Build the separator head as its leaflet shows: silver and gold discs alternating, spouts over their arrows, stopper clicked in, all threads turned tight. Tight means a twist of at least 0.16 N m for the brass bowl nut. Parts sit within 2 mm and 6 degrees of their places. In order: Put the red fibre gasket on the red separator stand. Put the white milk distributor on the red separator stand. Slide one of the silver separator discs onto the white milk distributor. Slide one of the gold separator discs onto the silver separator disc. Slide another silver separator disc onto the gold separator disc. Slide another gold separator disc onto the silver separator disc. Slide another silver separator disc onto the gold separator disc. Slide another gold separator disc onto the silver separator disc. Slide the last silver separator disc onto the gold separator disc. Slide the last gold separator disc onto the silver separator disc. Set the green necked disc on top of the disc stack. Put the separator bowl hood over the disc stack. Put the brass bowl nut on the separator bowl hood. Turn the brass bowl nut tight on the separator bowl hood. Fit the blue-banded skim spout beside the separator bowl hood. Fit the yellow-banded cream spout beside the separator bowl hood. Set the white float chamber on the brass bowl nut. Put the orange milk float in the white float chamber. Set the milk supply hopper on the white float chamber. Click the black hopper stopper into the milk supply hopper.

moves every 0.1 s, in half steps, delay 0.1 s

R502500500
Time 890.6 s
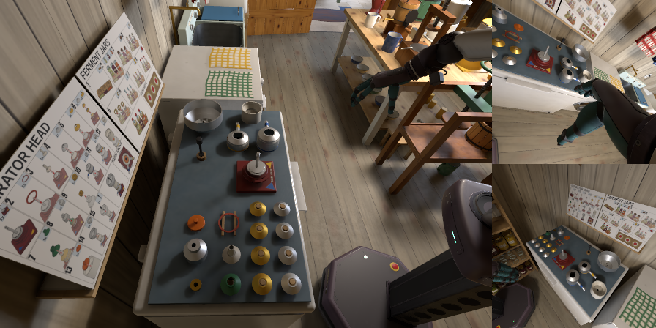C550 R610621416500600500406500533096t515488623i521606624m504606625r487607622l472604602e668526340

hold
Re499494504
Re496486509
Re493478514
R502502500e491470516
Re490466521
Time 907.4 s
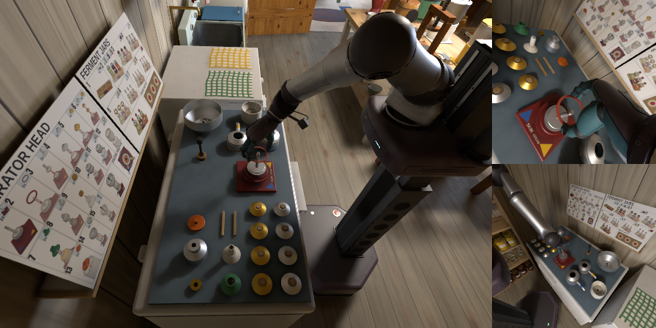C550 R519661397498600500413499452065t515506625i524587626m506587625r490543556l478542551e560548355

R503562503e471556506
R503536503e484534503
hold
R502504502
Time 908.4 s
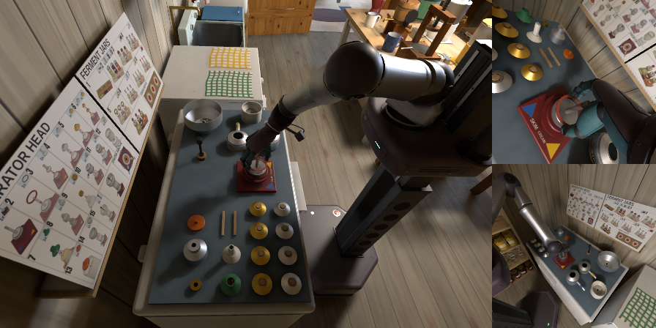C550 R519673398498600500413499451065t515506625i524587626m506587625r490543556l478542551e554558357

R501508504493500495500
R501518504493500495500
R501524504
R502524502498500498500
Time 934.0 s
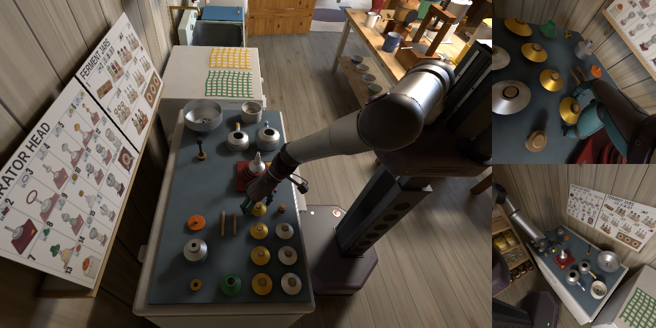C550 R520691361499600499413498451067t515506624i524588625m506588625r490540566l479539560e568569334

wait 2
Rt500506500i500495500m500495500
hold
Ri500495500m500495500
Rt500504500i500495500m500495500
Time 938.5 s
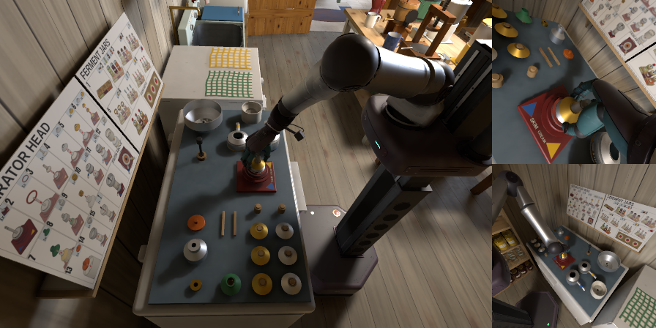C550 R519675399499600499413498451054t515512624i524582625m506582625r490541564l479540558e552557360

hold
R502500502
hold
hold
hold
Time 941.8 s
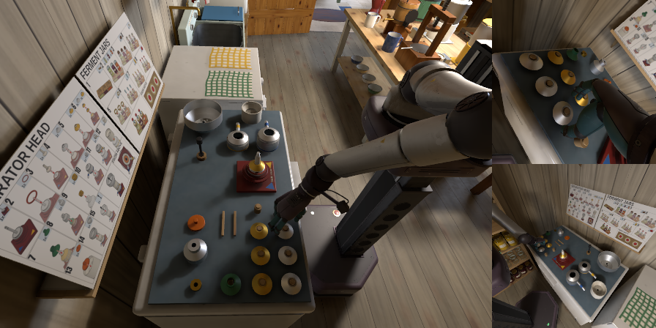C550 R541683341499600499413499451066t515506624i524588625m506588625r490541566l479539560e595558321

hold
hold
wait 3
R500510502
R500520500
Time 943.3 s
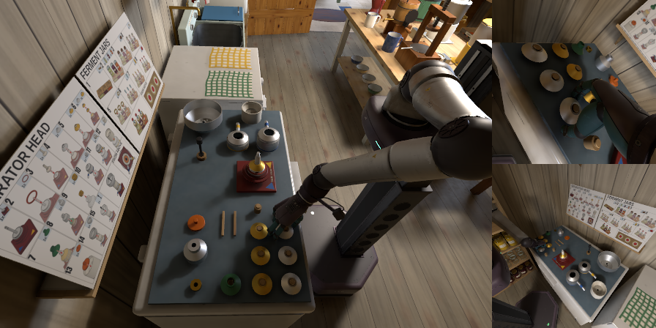C550 R541691340499600499413499451066t515506624i524588625m506588625r490541566l479539560e593568318

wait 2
Rt500505500i500495500m500495500
hold
Rt500505500i500495500m500495500
Rt500505500i500495500m500495500
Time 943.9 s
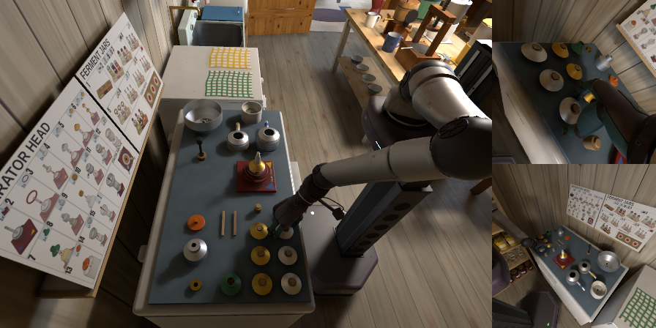C550 R541691341499600499413499451059t515509624i524584625m506584625r490541566l479539560e593568318

Rt500501500i500499500m500499500
Rt500501500r500500499l500500499
hold
Rt500502500i500499500m500499500r500500498
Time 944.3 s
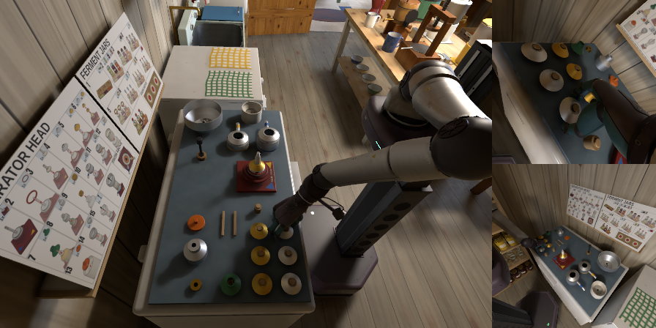C550 R541691341499600499413499451055t515511624i524582625m506582626r490541566l479539559e593568318

Rl501500499
hold
hold
R502490502t500502500
R502478502
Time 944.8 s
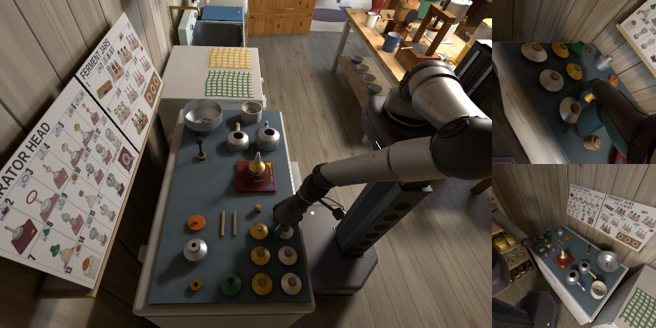C550 R541691341499600499413499451055t515511624i524582625m506581626r490540564l479539558e593568318

R502460502
R501442504
R498418511e515416523
R495398522
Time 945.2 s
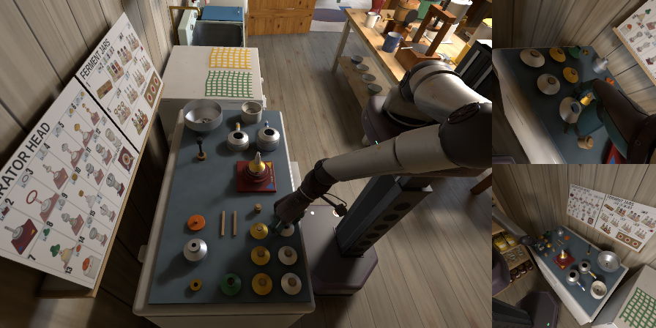C550 R541684341499600499413498451055t515512624i524582625m506581626r490540564l479539558e594562320

R487388542
R477388562
R468402587500500500500e467408575
R461418603e455430575
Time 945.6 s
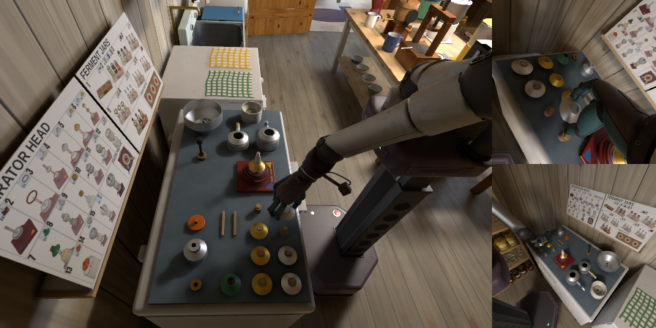C550 R538667348498600499413498451055t515512624i524582625m506581626r490540564l479539558e594544328

R458438616e442454572
R455454623e430472571
R454468627e421490569
R453478629e417504568
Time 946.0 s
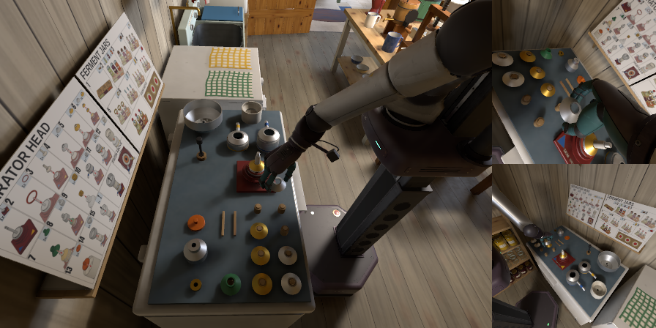C550 R531657366498600500413498451055t515512624i524582625m506581626r490540564l479539558e585535340

R453488631e414516566
R453494629e414526566
R460506615
R468518595
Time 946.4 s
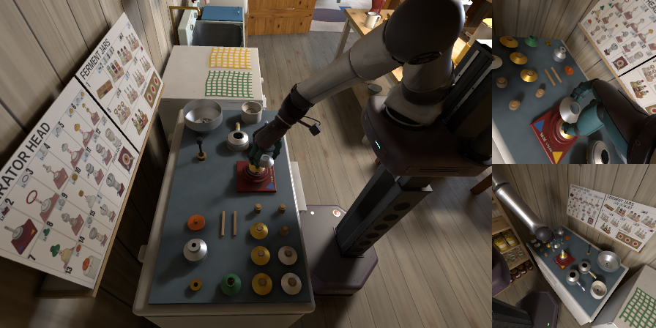C550 R523655387499600500413499451055t515512624i524582625m506581626r490540564l479539558e571537351

R479530564
R488532538
R496524517500500502500
hold
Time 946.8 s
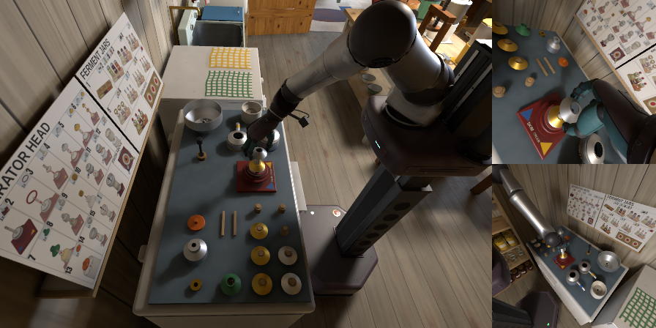C550 R519659398499600500413499451055t515512624i524582625m506581626r490540564l479539558e561543359

hold
hold
R502500502
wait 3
R501512504498500498500
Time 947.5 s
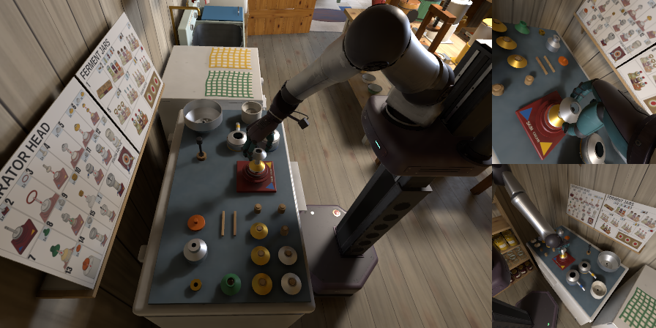C550 R519660398498600500413498451055t515512624i524582625m506581626r490540564l479539558e560544359

R501526504497500497500
R501542504
R502550502e475546497
R504554501
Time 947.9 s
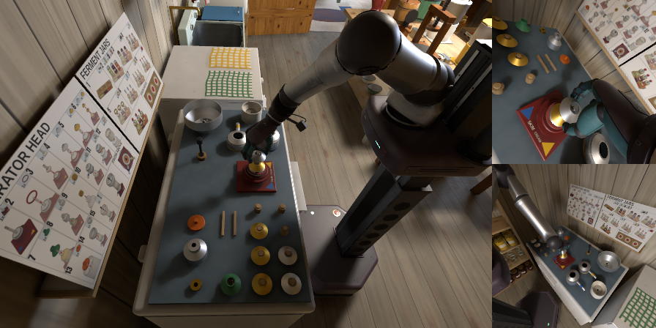C550 R519665398500600499413499451055t515512624i524582625m506581626r490540564l479539558e557547360

R504552501
R502542502
R502530502
R502518502
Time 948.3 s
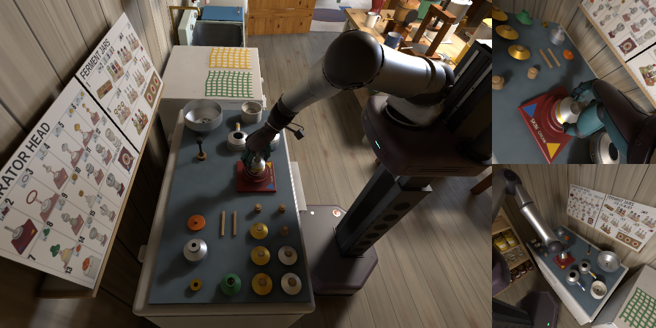C550 R519673398500600499413499451055t515512624i524582625m506581626r490540564l479539558e553555360

hold
hold
hold
hold
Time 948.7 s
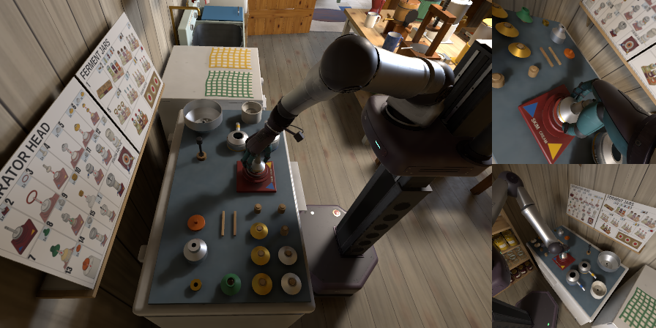C550 R519675398500600499413499451055t515512624i524582625m506581626r490540564l479539558e552557360

R500496502t500501500
Rt500501500i500499500m500499500
R500494502t500498500i500502500m500502500
R502492502t500495500i500505500m500505500
R502482502t500494500i500506500m500507500r500500501
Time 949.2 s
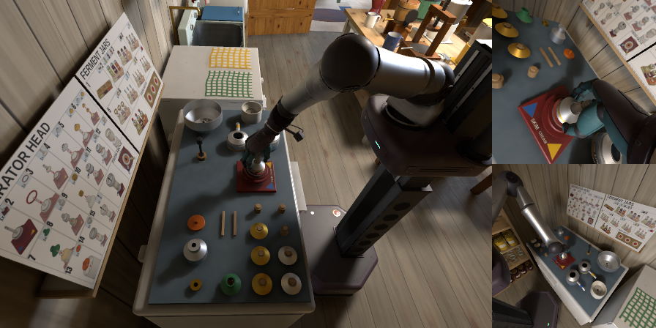C550 R519675398500600499413499451057t515510624i524582625m506582626r490540564l479539558e552557361

R502466502t500496500m500505500l500500501
R502442502r500500502e525454494
R502422502l500500501e537438492
R503414497
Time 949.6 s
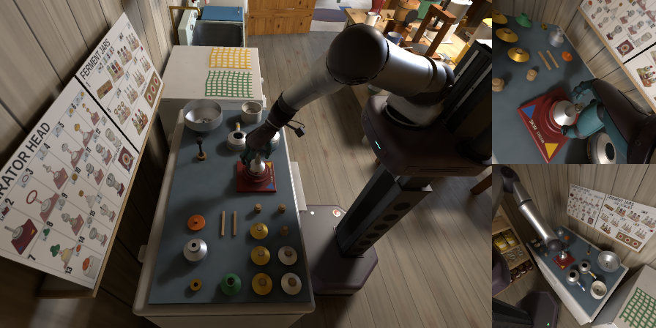C550 R519668398500600499413499451067t515506624i524588625m506588626r491540565l479539559e555552360

R503416487
R504434462
R502454436
R504476407e564466449
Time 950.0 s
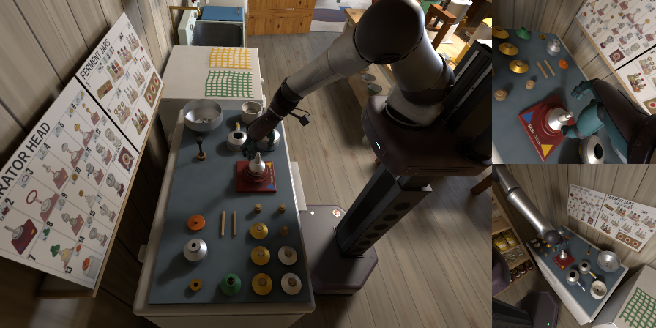C550 R519656394500600499413499451067t515506624i524588625m506588626r491540566l479539559e563541358

R504490389e569478440
R505502376e568486436
R506510372e567492440
R506518372500500502500e561502441
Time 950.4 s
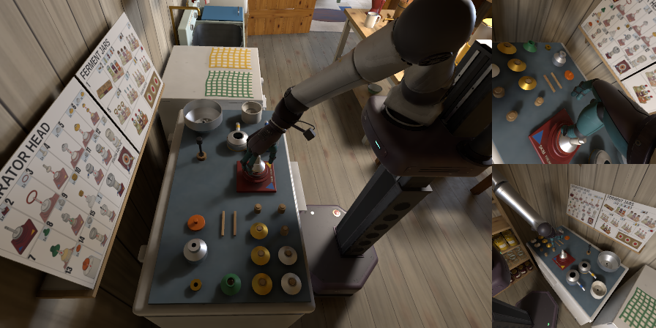C550 R520654376500600499413499451067t515506624i524588625m506588626r491540566l479539559e574536349

R507528374e553514441
R506542380e542530440
R505558386e531548438
R505578403e519570436
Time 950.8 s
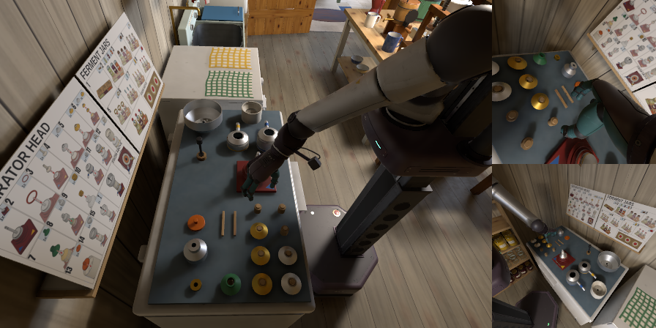C550 R520660355499600499413499451067t515506624i524588625m506588626r491540566l479539559e583537340

R505592419e509588437
R504596444
R504592464
R505576485
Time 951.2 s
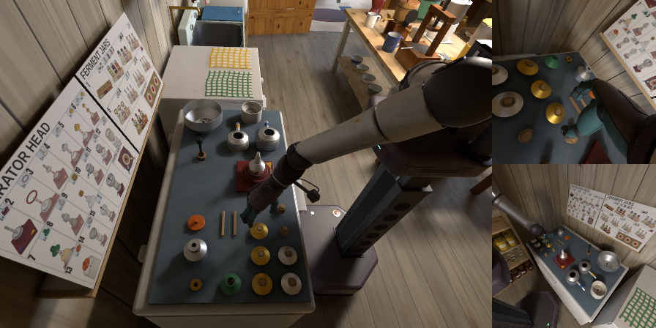C550 R520674342499600499413499451067t515506624i524588625m506588626r491540566l479539559e584550330

R503556495
R502532500
hold
hold
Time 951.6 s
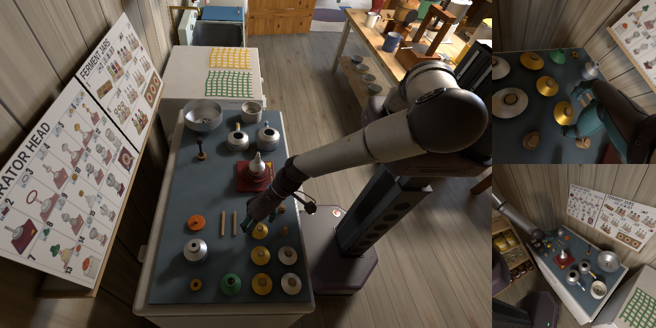C550 R520684340499600499413499451067t515506624i524588625m506588626r491540566l479539559e582560326

hold
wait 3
R503508503
R501520504
R501530504e499536488
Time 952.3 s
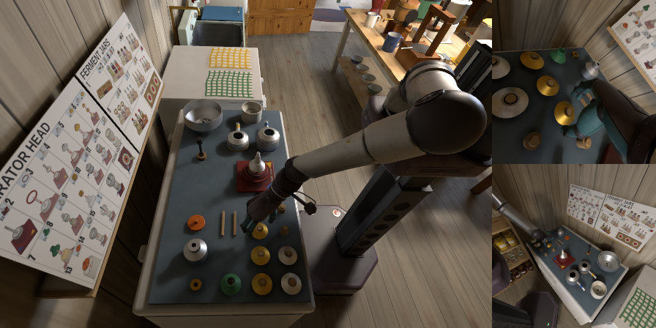C550 R520684340499600499413499451067t515506624i524588625m506588626r491540566l479539559e582561326

R500534502e499540488
R502528502e500534490
R502522502e499524494
Re499514496
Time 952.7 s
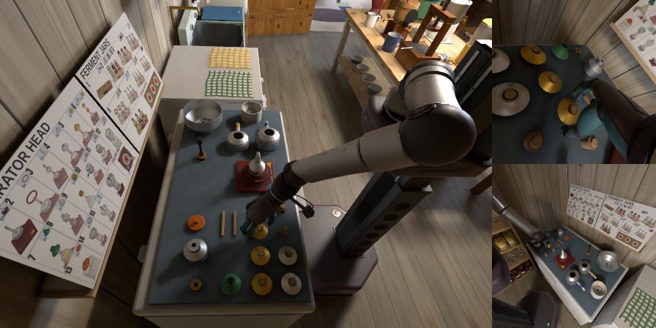C550 R520689340499600499413499451067t515506624i524588625m506588626r491540566l479539559e582567324

hold
hold
R502500502
hold
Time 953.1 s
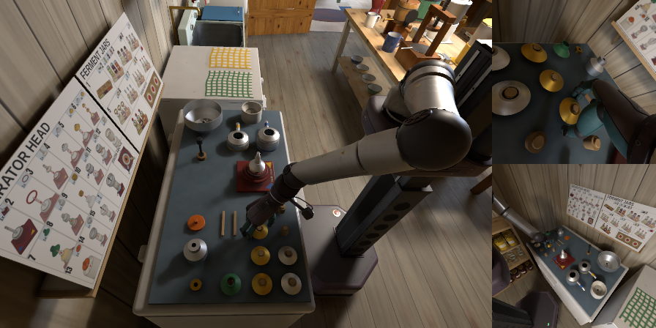C550 R520691340499600499413499451067t515506624i524588625m506588626r491540566l479539559e582569324

hold
Rt500505500i500495500m500495500
hold
Rt500505500i500495500m500495500
Rt500504500i500495500m500495500
Rt500499500i499500500m500499500
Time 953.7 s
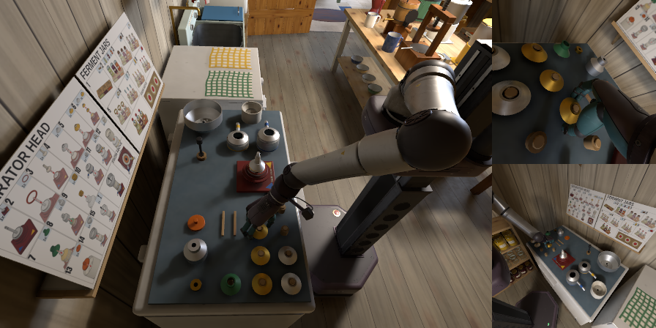C550 R520691340499600499413499451058t515510624i524583625m506583626r491540566l479539559e582569324

Rt500501500i500499500m500499500r500500499
Rt500502500l500500499
hold
Rr499500499
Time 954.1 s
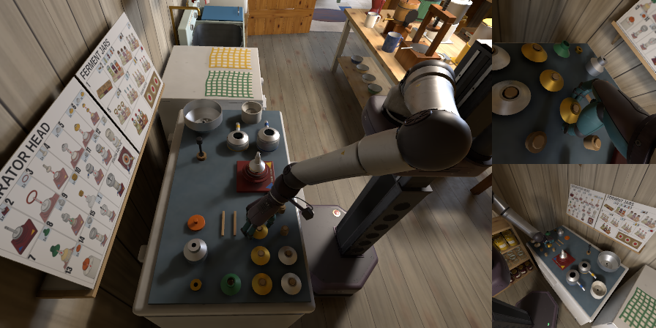C550 R520691340499600499413499451055t515511624i524581625m506582626r491540565l479539559e582569324

Ri500499500m500499500
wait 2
R502490502
R503478503
R501462504t500502500
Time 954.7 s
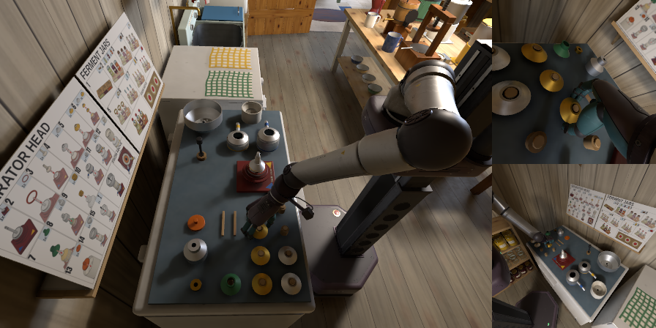C550 R520691340499600499413499451055t515511624i524581626m506581626r490540564l479539558e582569324

R501444504
R500422508
R502402518e517406529
R502390538
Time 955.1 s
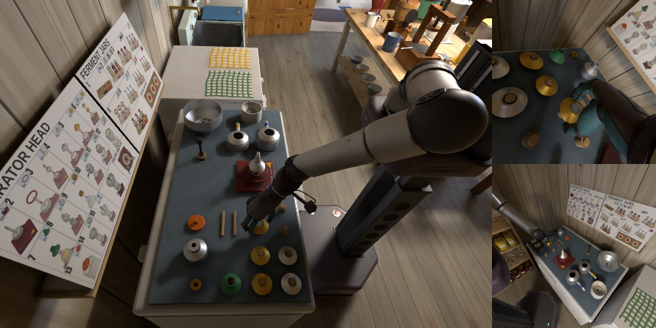C550 R520681341499600499413498451054t515511624i524581626m506581626r490540564l479539558e583560326

R501388559
R500400584500500500500
R500414600e487428560
R501434616
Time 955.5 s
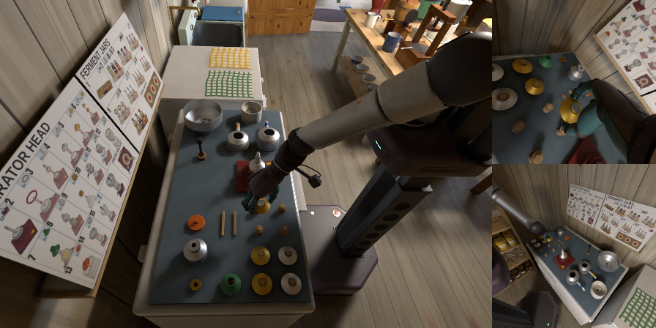C550 R520663351498600499413498451054t515512624i524581626m506581626r490540564l479539558e584543334

R501450625500500500500
R500466631e449484556
R499478635e441500556
R499488635e433512558
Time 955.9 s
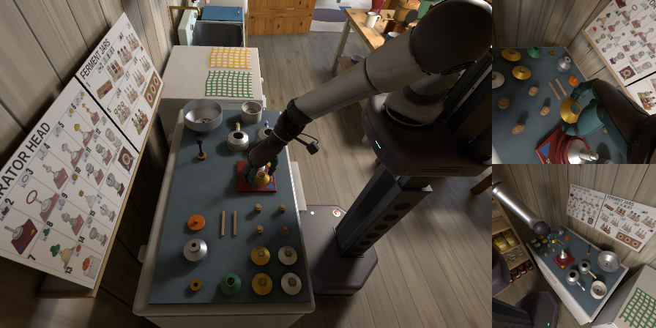C550 R520655371498600499413498451054t515512624i524581626m506581626r490540564l479539558e578537344

R500496631e429518561
R501508616e431528556
R501520596
R502528565
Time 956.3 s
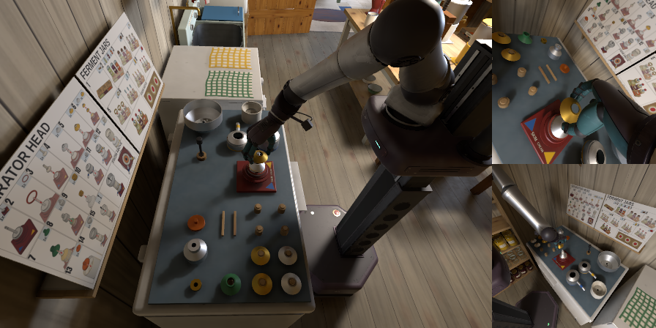C550 R519655392498600499413498451054t515512624i524581626m506581626r490540564l479539558e567539354

R500532537m500499499
R502524516
hold
R503504503
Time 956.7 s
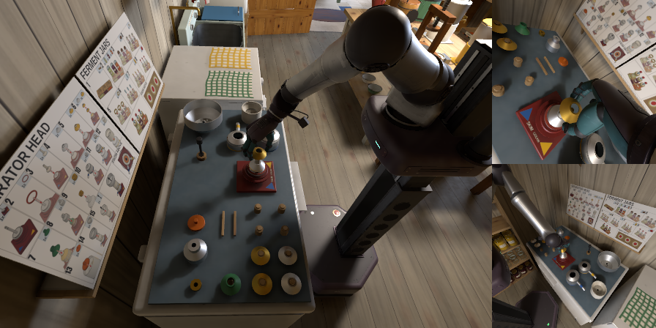C550 R519660398499600499413498451054t515511625i524581626m506581625r490540564l479539558e560545359

hold
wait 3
R500502502498500498500
R500508502495500495500
R501514504490500492500
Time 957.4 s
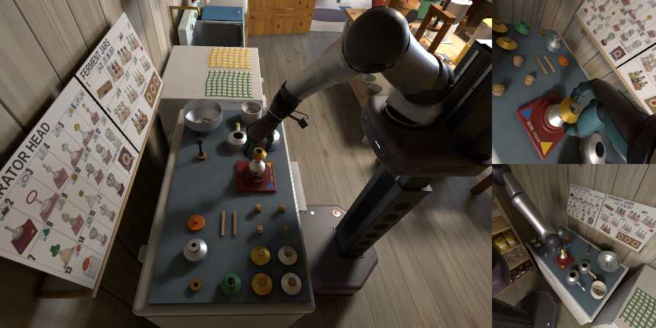C550 R519661398499600499413498451054t515511625i524581626m506581625r490540564l479539558e559545359

R501520504488500490500
R501532504490500492500
R502544502
R502550502
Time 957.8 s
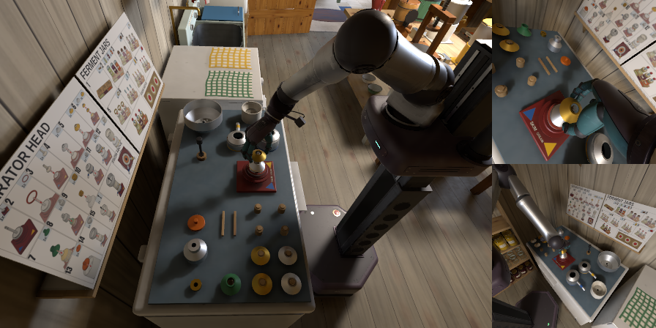C550 R519664398503600494413500451054t515511625i524581626m506581625r490540564l479539558e556548362

R502550502e478546501
R502540502
R502528502
R502516502
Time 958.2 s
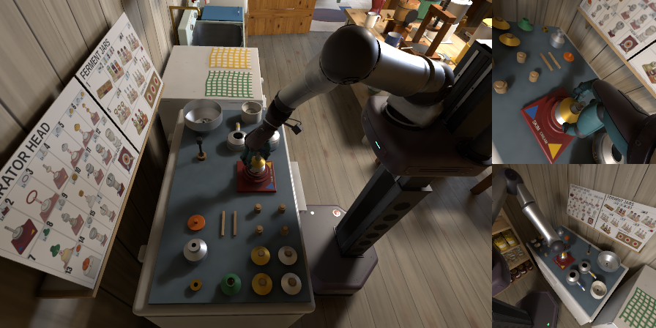C550 R519672398505600493413500451054t515511625i524581626m506581625r490540564l479539558e552555363

hold
hold
hold
hold
